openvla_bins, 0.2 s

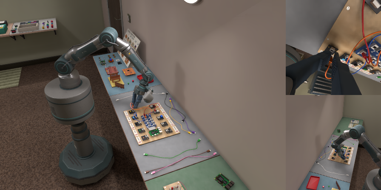R -58 84 1599, -37 89 26, 60 44 -67, 9. Base. Camera 1063, -3 -81 -58

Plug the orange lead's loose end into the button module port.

129 134 132 127 130 130 20 128 128 128
